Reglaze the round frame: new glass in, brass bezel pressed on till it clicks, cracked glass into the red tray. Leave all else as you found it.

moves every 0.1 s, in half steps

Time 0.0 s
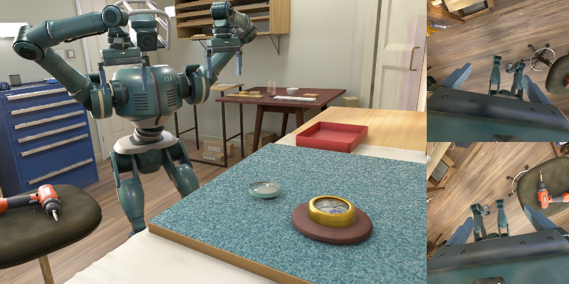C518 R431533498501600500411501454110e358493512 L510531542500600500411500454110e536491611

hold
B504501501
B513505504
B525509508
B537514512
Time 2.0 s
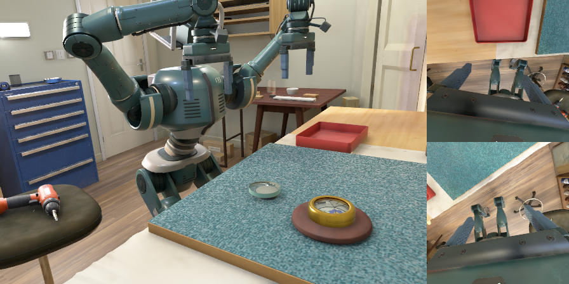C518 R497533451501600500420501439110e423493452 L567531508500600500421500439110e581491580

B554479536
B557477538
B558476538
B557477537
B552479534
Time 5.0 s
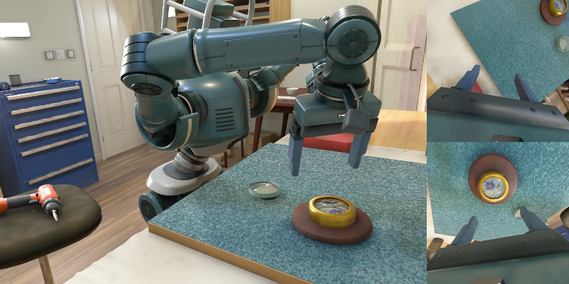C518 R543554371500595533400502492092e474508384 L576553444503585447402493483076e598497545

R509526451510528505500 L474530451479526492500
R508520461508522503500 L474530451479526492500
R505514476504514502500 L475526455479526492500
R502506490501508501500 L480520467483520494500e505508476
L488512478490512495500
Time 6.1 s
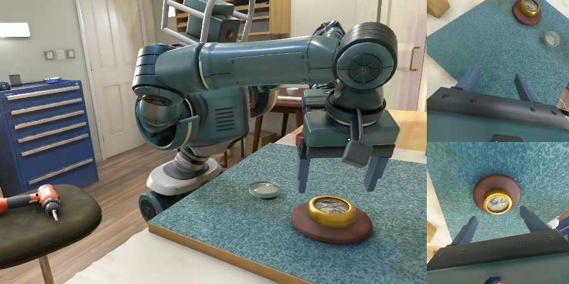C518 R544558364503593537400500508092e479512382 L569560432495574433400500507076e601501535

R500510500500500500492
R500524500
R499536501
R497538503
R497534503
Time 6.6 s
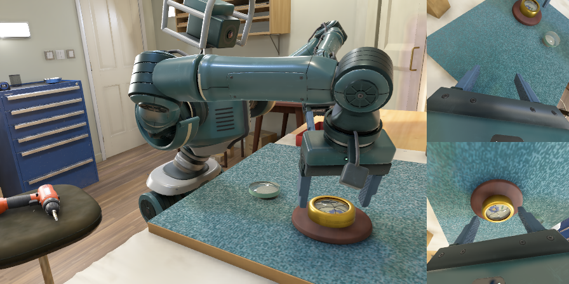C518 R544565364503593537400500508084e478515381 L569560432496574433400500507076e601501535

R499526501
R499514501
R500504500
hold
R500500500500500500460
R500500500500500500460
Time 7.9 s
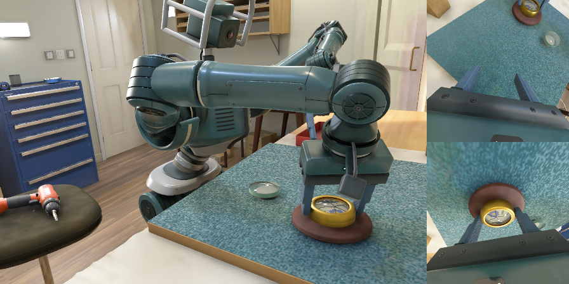C518 R544568364503593537400500508071e477516380 L569560432496574433400500507076e601501535

R510482523
R518486538
R528492561
R537496582
R541498593
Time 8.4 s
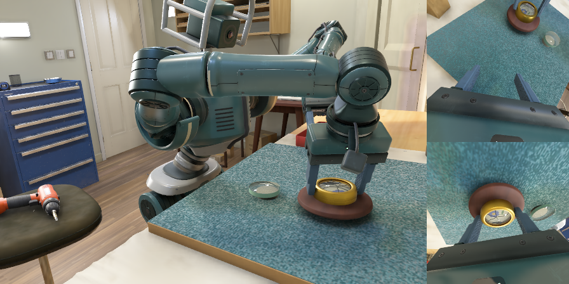C518 R550565378503593537400500507071e478513382 L569560432496575433400500507076e601501535

R540500591
R540500591
R541498593e532480520
R541498593
R537500585
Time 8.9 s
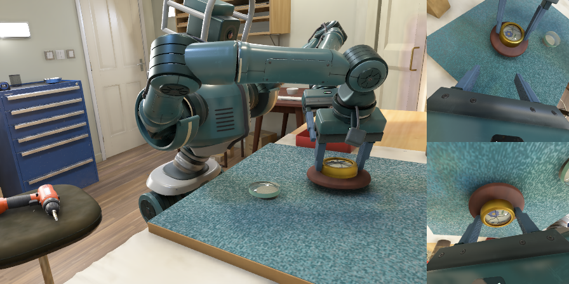C518 R562565403503593537400500508071e486509386 L569560432496575433400500507076e601501535

R529504568
R520508546
R511512527
R505516512
R501510504
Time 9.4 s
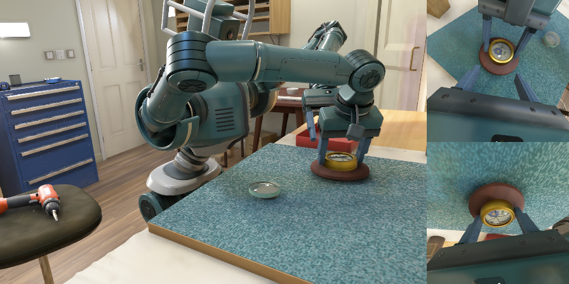C518 R567568415503593537400500508071e491508388 L569560432496574433400500507076e601501535

hold
hold
R500502500 L499506487
L497512473
L495518459
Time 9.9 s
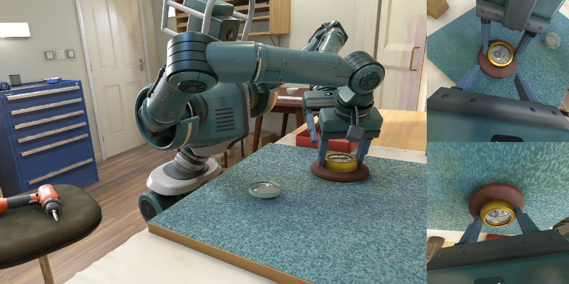C518 R567568415503593537400500507071e491509388 L569561429495574433400500507076e601502532

L496520455
L497522467
L498524483e498504480
L499524493e498502486
L501522499e502504493
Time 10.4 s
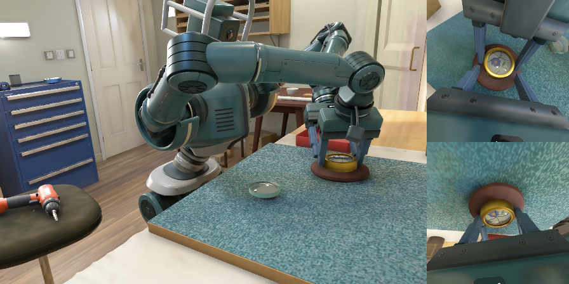C518 R567568415503593537400500507071e491509388 L568568422496575434400500507076e600503523

L500518500e503506494
R500500500 L499518501e502506496
R500496500e501492504 Le502504496
R500490500
R500486500
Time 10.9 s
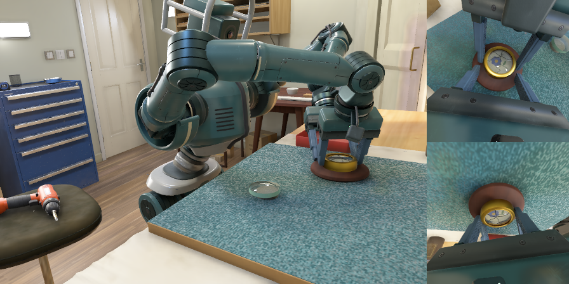C518 R567568416503593537400500508071e491508389 L568569422496573432400501507076e600503523

R501484499
R501492499
hold
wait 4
R501502499
hold
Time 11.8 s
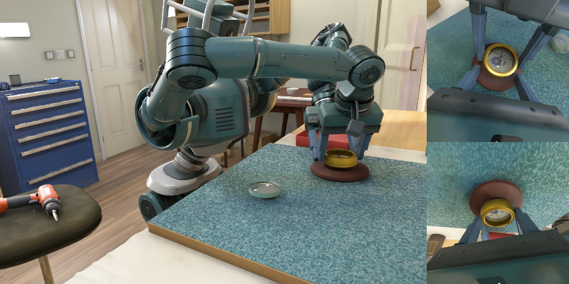C518 R567565415503593537400500507071e491507389 L568569422496573432400501507076e600503523

hold
hold
R500486494
R495474491
R474470486
R451476485
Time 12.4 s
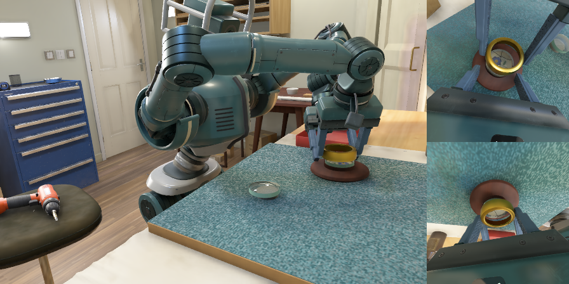C518 R565561414503593537400500507071e488506388 L568569422496573432400501507076e600503523

R427488494
R411502506e414494483
R405506511e411498486
R403508512e411506489
R410514511
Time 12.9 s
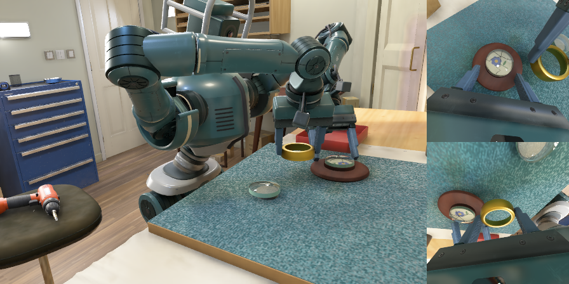C518 R541561415504593537400501508071e465505384 L568569422496573432400501507076e600503523

R423520511
R446532506 L500506503
R470544503 L500494506
R490542501 L501478507
R499532501 L501464507
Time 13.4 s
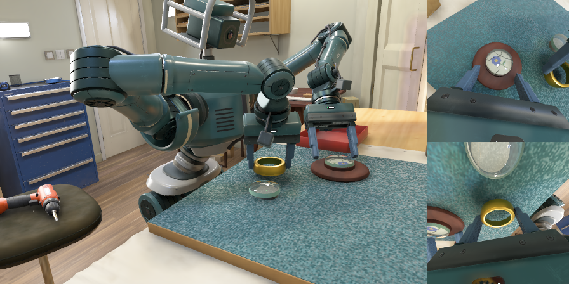C518 R528570417503593537400500507071e454512382 L568567423496574433400500507076e600503524

R500518500 L500458506504498502500e491482514
R500506500500500500515 L501460504508494503500
L501474499515486505500
L500490494521480505500
L500500492524478505500
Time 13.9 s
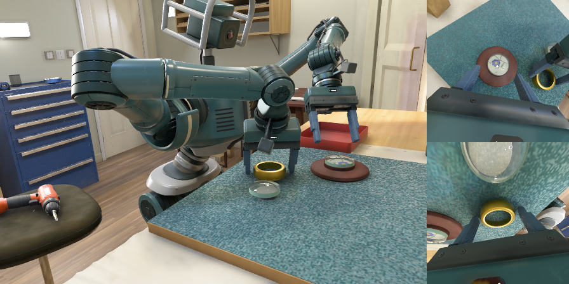C518 R529572417503593537400500507086e454512381 L568559423499581442400497497076e596498523

R500498500 L501502489525478507500
R500486500 L501502489524476508500
R500472500499500501500 L499502490525476507500
R500468500490500501500 L499502490525478507500
R500470500482500501500 L499502487525478507500
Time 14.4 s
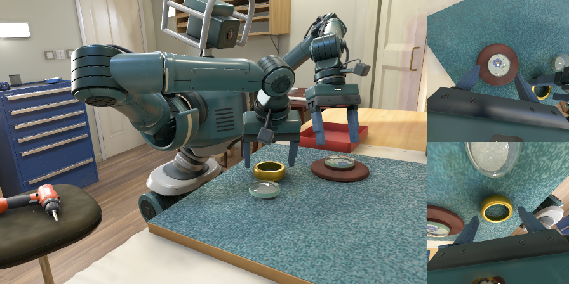C518 R528567417502594534400500507086e454510382 L568559420504593463404493474076e590497511

R501476499474500502500 L499502490524478505500e471498453
R500482497469500501500 L498502489522478507500e471500456
R499482499466500501500 L499500490524478508500
R499484499467500503500 L499502490525478507500
R500488497476500503500 L498500489524478505500
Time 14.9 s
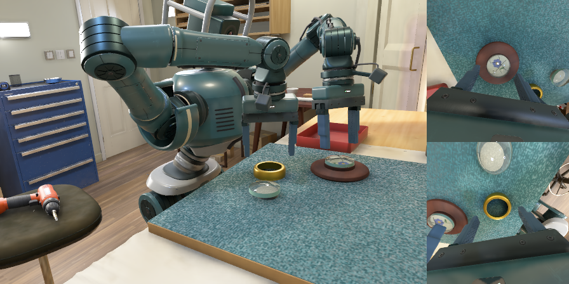C518 R528562417501600510400500508086e458500388 L568559417503599484411495454076e583499498

R500492500486500502500 L496500490521480505500
R500496500 L498500491517484504500
L499500496510490502500
L499500499504496502500
hold
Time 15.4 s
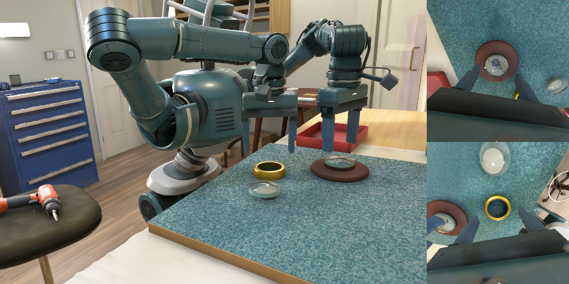C518 R528560417500600500400500508086e459498390 L567559415500600500419500441076e578502490

hold
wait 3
R499498501
hold
hold
hold
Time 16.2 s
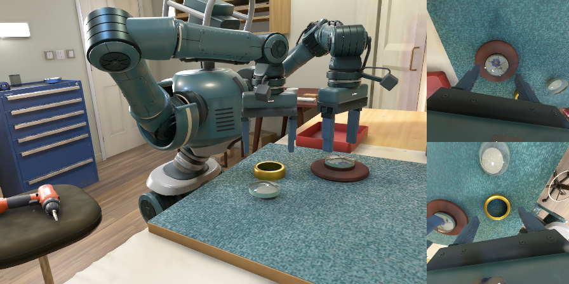C518 R528560417500600500400500508086e459498390 L567559415500600500419500441076e578502490

L500510500500500500494
L501520501
L501528501
L501534501
L501530501e503506497
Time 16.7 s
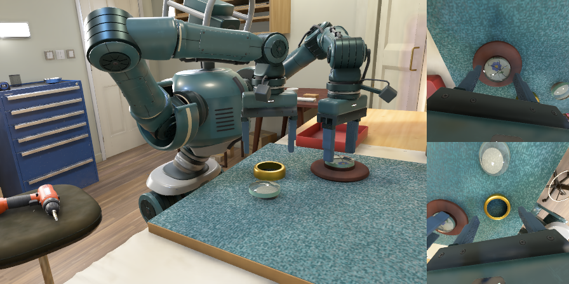C518 R528560417500600500400500508086e459498390 L568566416500600500419500441070e580504490

L500522500e499502499
L499510501
L499504501
L500500500
hold
L500500500500500500485
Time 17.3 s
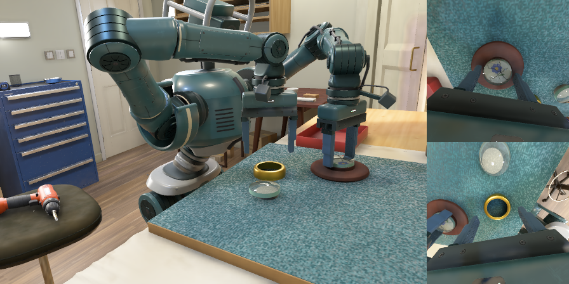C518 R528560417500600500400500508086e459498390 L568568416500600500419500441070e580504490

hold
hold
hold
R499502493499500499490 L500492500
R494502481 L500478500500500500495
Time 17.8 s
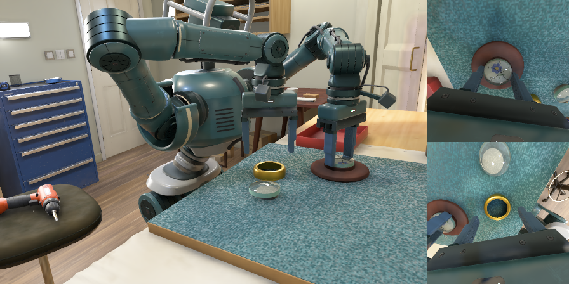C518 R528560416500600500400500508086e458498389 L568567416500600500419500441059e580504490

R489502461 L503464506500498500500
R483504437e469540474 L506456519500494500500
R477506421e462550473 L514462542500488500500
R476506417e460542483 L521482570501478499500
R481504431 L527496589503472500500
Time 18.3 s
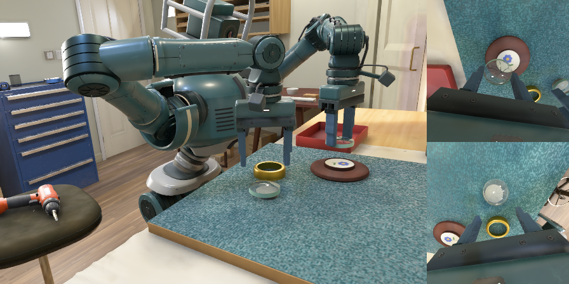C518 R523561399500600500400500508076e449508384 L571559425501600500425500434058e583497499

R487502453499498501500 L528500591501472501500e530472584
R493502471 L523502576501476501500e522478572
L515500552501484501500e515486549
L510502529501490499500
L505500512
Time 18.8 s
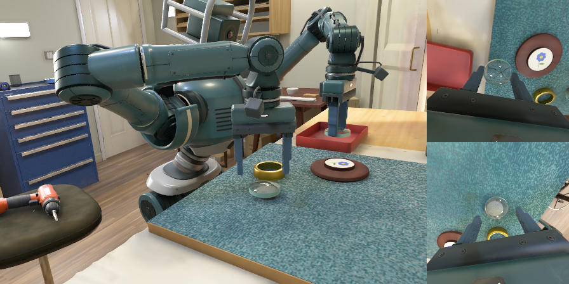C518 R521562392500600500400500507076e447511383 L576559443500600500439500421058e588492516

L500500503500500500500
L500500500
hold
R500504500500500500494 L503500506500498500500
R500510500 L506500522500494500500
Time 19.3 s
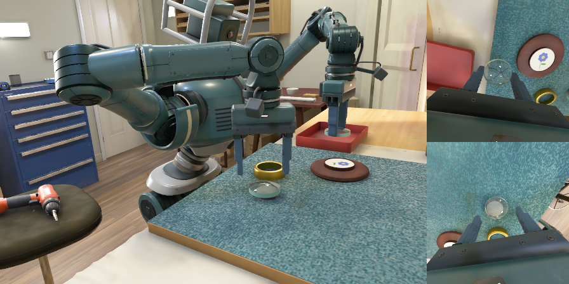C518 R521562392500600500400500507074e447511383 L576559443500600500440500420058e589492516

R501520499 L513500545500486500500
R504530499 L522502569500478500500
R504532499 L527502586500474500500e510490585
R501524499 L528502593501472501500e508496592
R501514499 L527504592503474500500e521518592
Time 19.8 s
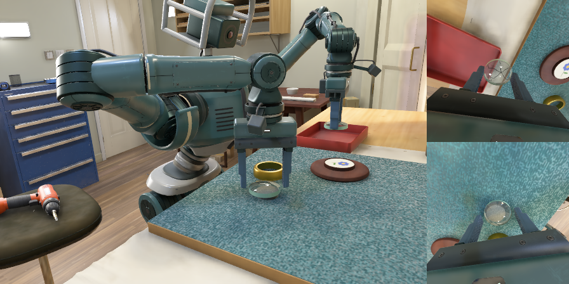C518 R522569391500600500400500507070e447513382 L582559463500600499457499410058e592491536

R500506500 L524510586501480499500e524530586
R500502500500500500485e499510496 L523516579501486499500
Re499508496 L522518572e518540573
L520518560e520546563
L515516546
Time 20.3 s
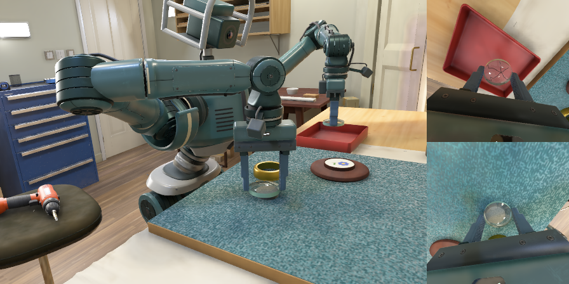C518 R522570391500600500400500507059e447514382 L588564483500600500467500406058e598501558

L507510526
L502504509
R500492500500500500496
R500478500
R507464505
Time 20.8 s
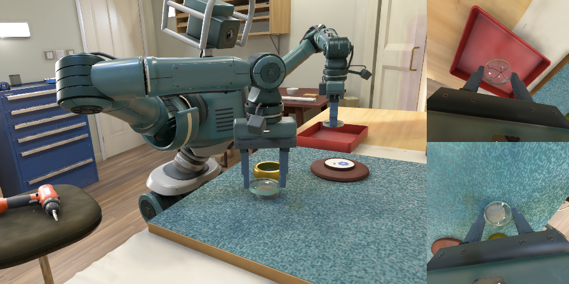C518 R522568391500600500400500507058e447514382 L589565487500600500467500406058e598503561

R521456511
R541464522
R568484536e570458512
R584498545e589460514
R588502547e591470517
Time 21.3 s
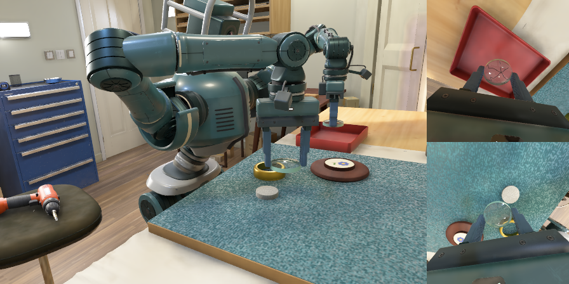C518 R535561399499600500400499507058e462505385 L589565487500600500467500406058e598503561

R588502547e592476521
R588502547e591482526
R588502547e589488530
R584504545e586494532
R572502537
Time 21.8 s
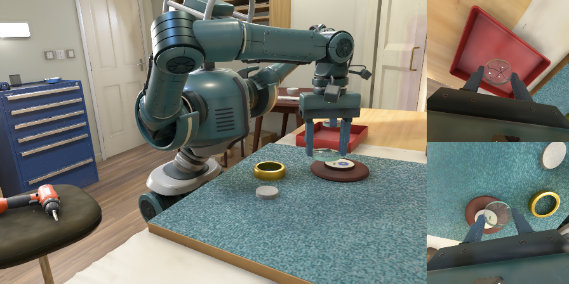C518 R560561412499600500400499507058e488500392 L589565487500600500467500406058e598503561

R550500525
R526500514
R510500505
hold
R500500500
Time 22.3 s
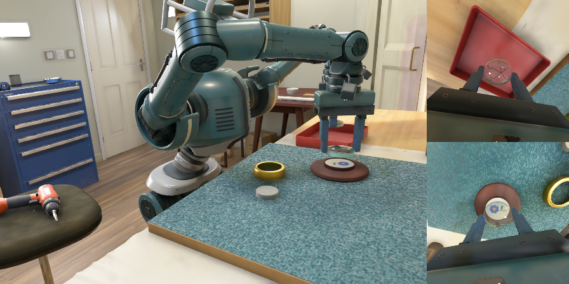C518 R567561415500600500400500507058e495501395 L589565487500600500467500406058e598503561

hold
R500506500497500500500
R500516497490500501500
R502520496484500501500
R502516496484500501500
R500514497487500501500
